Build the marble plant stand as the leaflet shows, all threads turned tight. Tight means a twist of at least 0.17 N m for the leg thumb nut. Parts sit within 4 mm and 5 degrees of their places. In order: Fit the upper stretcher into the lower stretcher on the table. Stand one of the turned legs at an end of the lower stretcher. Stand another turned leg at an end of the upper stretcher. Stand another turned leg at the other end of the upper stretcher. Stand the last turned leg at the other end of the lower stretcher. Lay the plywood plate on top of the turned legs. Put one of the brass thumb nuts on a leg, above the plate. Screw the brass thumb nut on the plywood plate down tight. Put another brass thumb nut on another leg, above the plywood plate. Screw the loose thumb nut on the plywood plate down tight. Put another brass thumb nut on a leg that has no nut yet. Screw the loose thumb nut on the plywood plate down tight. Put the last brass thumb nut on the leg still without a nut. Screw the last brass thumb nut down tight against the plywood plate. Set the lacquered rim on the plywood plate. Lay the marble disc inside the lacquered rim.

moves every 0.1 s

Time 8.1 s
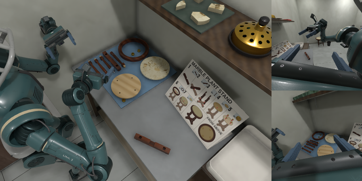C556 R464658391527528592596499472110e469697292 L418661415554506416419529450110e368729451

hold
B500499499
B500496496
B501491492
B501486488
B502482485
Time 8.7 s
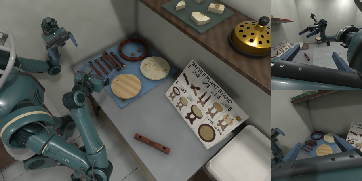C556 R467658386529528591595499470110e470697287 L421661411552506415418529451110e372729448

B502478481
B502475477
B502471474
B502468472
B503466470
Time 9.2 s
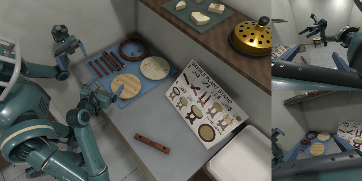C556 R478658366537528588592499462110e472697267 L434661395545506411414529459110e389729436

B503464468
B503463467
B502462466
B502461466
B503460465
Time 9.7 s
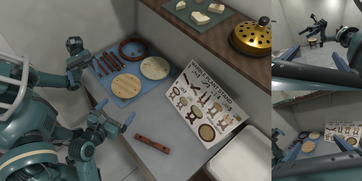C556 R491658336547528583587499451110e473697239 L451661370534506406409529469110e410729417

B503460465
B503462467
B502464468
B502467470
B502469472
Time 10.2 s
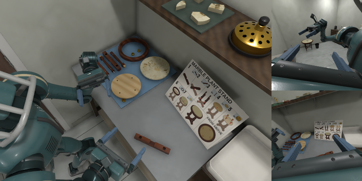C556 R500658305557528577581499441110e471697211 L464661344522507403406529481110e430729395

B502471474
B502475478
B502478481
B502483485
B501487488
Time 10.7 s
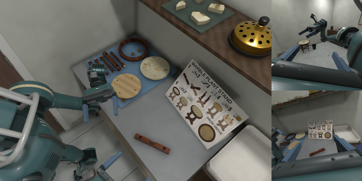C556 R504658285563528572576499435110e467697193 L471661326515507401405529488110e441729379

B501491492
hold
hold
hold
hold
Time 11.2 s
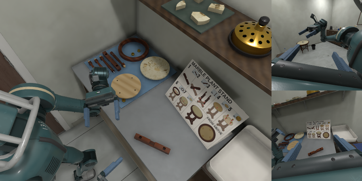C556 R504658281564528571575499434110e466697190 L472661323513506401405529489110e443729377

hold
hold
hold
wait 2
L499498500499501499500
L497495499497502498500e498500505
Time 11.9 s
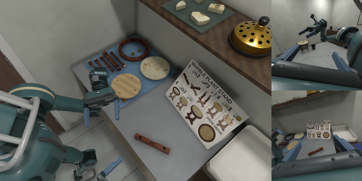C556 R504658281564528571575499434110e466697190 L472661323513506401405529489110e443729377

L496492499496503497500e497499509
L494489499494504497500e497499511
L493486499492505496500e496499513
L493483499490505496500e495498516
L493480501489505496500e493497518
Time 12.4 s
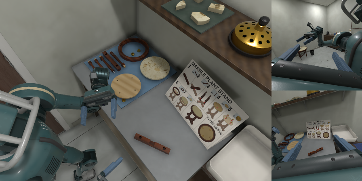C556 R504658281564528571575499434110e466697190 L469655322505494400406534493110e441729383

L493478504487505497500e492497519
L495476506484505498500e490496521
L499474509482503500500e489496523
L504472512481501502500e488494525
L510473516480499504500e487492527
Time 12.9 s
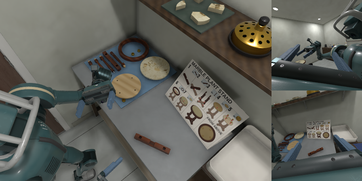C556 R504658281564528572575499434110e466697190 L468642326499466406406533489110e436726394

L519474520479496507500e485491527
L528478525479492510500e484490527
L537483529480488514500e482489527
L546491534482485517500e481487527
L554501538484481520500e480485526
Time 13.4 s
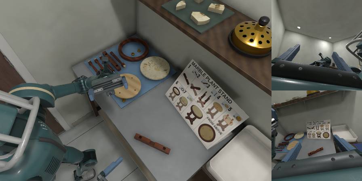C556 R504658281564528571575499434110e466697190 L484632339523438425406506466110e427720409

L560513543486478523500e479484526
L563527548489475526500e478483525
L561540552493473528500e478482523
L556553556497472530500e478481522
L548565561500471533500e477479521
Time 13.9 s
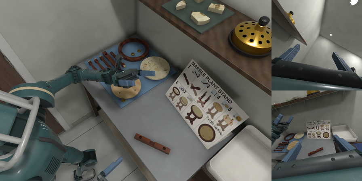C556 R504658281564528571575499434110e466697190 L515649365578452459439460432110e416711421

L536574563503472534500e477478519
L523580565506473535500e477478517
L509582565507475536500e479479514
L495582564508477537500e479478513
L482576559508480535500e480479511
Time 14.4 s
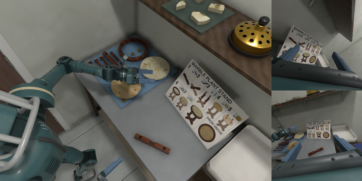C556 R504658281564528572575499434110e466697190 L524690398599513500507451413110e404700429

L472571555508482534500e482481509
L465564550507484533500
L460555544506487531500
L459545537505489528500
L460537530504491524500
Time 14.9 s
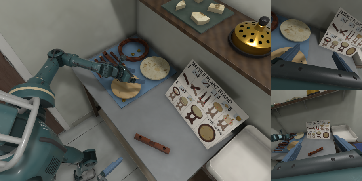C556 R504658281564528571575499434110e466697190 L505722423573562529551480416110e395691433

L463528524503493521500
L468522519503494517500
L475515514502496513500
L483510508501497509500
L491505505500498505500
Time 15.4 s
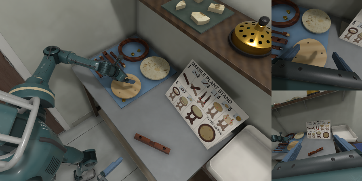C556 R504658281564528571575499434110e466697190 L490732432550578538561499421110e391687434

hold
hold
hold
L497500509499494499460
L492501521498485499460
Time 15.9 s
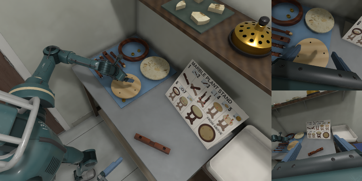C556 R504658281564528571575499434110e466697190 L489733435547579540566499425099e391687434

L485502538497474498460
L480504550495464498460
L474506561494455498460
L472508563494452499462
L471511561496451501500
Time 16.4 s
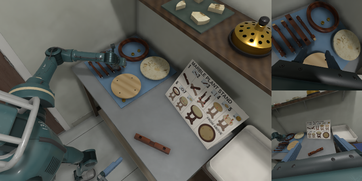C556 R504658281564528571575499434110e466697190 L476736463512582556599493489054e393689434

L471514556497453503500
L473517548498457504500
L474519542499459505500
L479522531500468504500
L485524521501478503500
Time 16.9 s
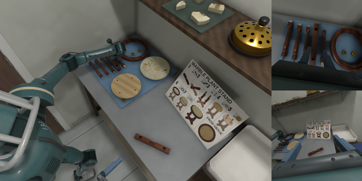C556 R504658281564528571575499434110e466697190 L464745485469583547583500556039e410697429

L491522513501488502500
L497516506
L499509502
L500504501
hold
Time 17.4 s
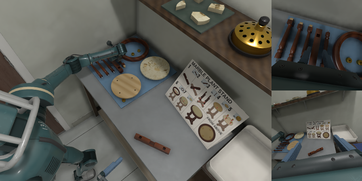C556 R504658281564528571575499434110e466697190 L462751488465582545579500561039e415699427

L501500500500500500500
hold
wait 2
L503500495500501499500
L507500490501501498500
L510500484501501499500
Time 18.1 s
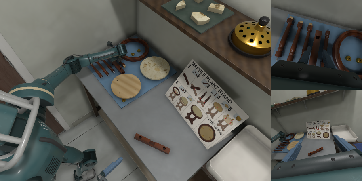C556 R504658281564528571575499434110e466697190 L464751486467582546580499560039e415700427

L512500481
L512500482
L509501486499499502500
L504501492
L501500497500500501500
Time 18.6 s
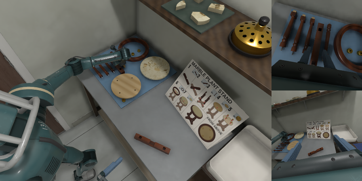C556 R504658281564528571575499434110e466697190 L468751478465582546579500561039e418701425

hold
hold
hold
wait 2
L500507500
L500514500
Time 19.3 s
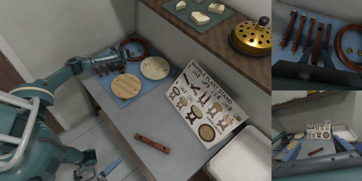C556 R504658281564528571575499434110e466697190 L468753478465582546580500560039e417702425

L500521500499500500500
L500524501
L500520501
L500514500
hold
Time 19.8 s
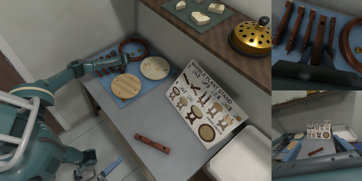C556 R504658281564528571575499434110e466697190 L468762478465582545580500560039e419705423

L500502499
hold
L500500500500499500461
hold
hold
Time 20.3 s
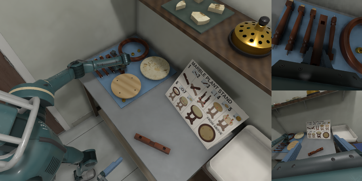C556 R504658281564528571575499434110e466697190 L468763478465582545579500561028e420705423

hold
hold
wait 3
L500493500
L501485499500501500500
L504473495498506499500
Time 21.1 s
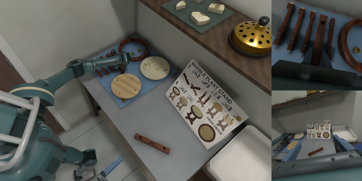C556 R504658281564528571575499434110e466697190 L469759478466582545580500560028e419704424

L508465488494512497500
L517463474489523495500
L526466461485532493500e477485512
L533472451484534491500e485489508
L538476446484533490500e494495503
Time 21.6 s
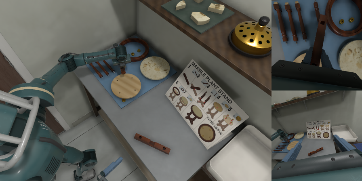C556 R504658281564528572575499434110e466697190 L480742460496594534599498516028e409698429

L540482444486528490500e504500499
L539486445489523490500
L540489444490519491500
L541489442491517491500
L540492442493514492500
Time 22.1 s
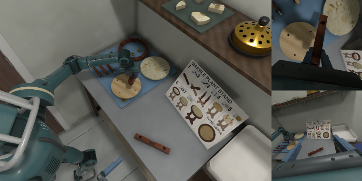C556 R504658281564528571575499434110e466697190 L501735430521597513596482480028e416700427

L538494443495511493500
L537496443497509495500
L536497444498507496500
L534500443499506497500
L533501441501504497500
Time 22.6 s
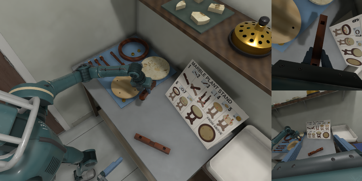C556 R504658281564528571575499434110e466697190 L520734401530595505591473468028e432704416

L531503439503503498500
L529505439505502499500
L525507439506501500500
L521508441508500500500
L515510443510500501500
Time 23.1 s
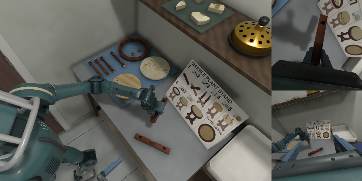C556 R504658281564528571575499434110e466697190 L534737369531594515590477463028e451705397

L509511445511500501500
L501514445513500502500
L494517445516500503500
L484519447518501503500
L476520452518501503500
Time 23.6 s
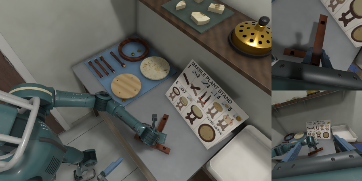C556 R504658281564528571575499434110e466697190 L531745341527587541590492458028e462705373

L474522463514501503500
L478523475510500502500
L486520487506500502500
L494513495
L499506500
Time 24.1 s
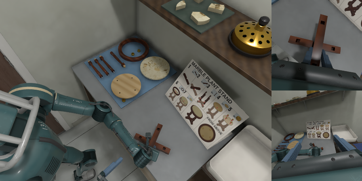C556 R504658281564528571575499434110e466697190 L523755332524582552590500457028e461710361

hold
hold
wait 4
L499501500
L497503500501501499500
L497507500
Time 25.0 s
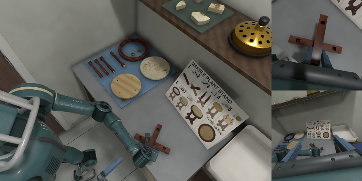C556 R504658281564528571575499434110e466697190 L523756332526582552590500456028e461710361

L497509500
L498509500
L500507500
hold
L500501499
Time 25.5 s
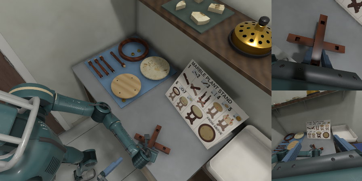C556 R504658281564528571575499434110e466697190 L522759332526582552590500456028e460712361

hold
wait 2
L500500501
L500502501501500501500
L500504501
L500505500
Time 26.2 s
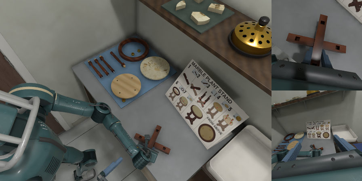C556 R504658281564528571575499434110e466697190 L522760332525582552590501456028e460712360

L500505500
L500506500
L500506500
L500506500
L500506500
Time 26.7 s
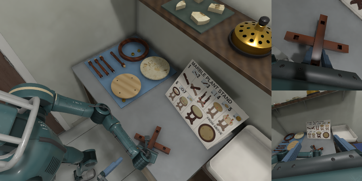C556 R504658281564528571575499434110e466697190 L522764332525581552590501456028e459713360

L500506500
L500506500
L499507500
L500500500
hold
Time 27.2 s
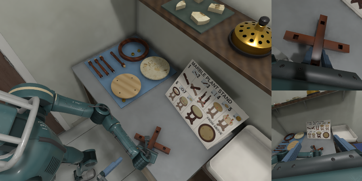C556 R504658281564528571575499434110e466697190 L522764332525582552590501456028e459713359

hold
hold
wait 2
L500500501500500500518
hold
hold
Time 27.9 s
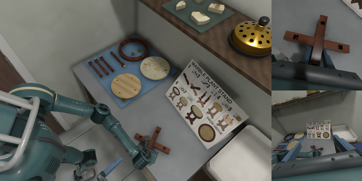C556 R504658281564528571575499434110e466697190 L522764332525582552590501456042e459714360

hold
hold
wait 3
L500497500
L500489500
L501481504499501499492
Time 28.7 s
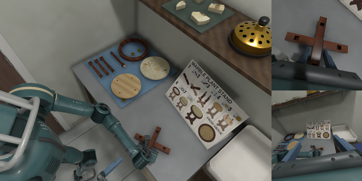C556 R504658281564528571575499434110e466697190 L522761332525582552590500456046e459713360

L504475514499503499500
L507475528498505498500
L509481543497508497500
L509489553497510497500
L509491561497511496500
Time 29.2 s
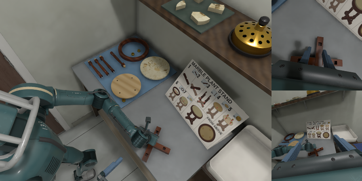C556 R504658281564528572575499434110e466697190 L526752352535583544583494445038e457710380

L506491563496511495500
L501492564496510496500
L497492563496508496500
L494491560496506496500
L490491559496504496500
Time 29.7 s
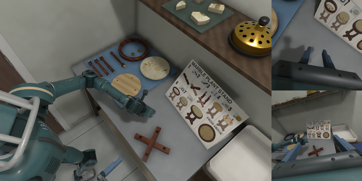C556 R504658281564528572575499434110e466697190 L525747384547582532573484434038e440707409

L485492560497502497500
L480492564497499498500
L476492562496495499500
L472493561496492500500
L469494558496489500500
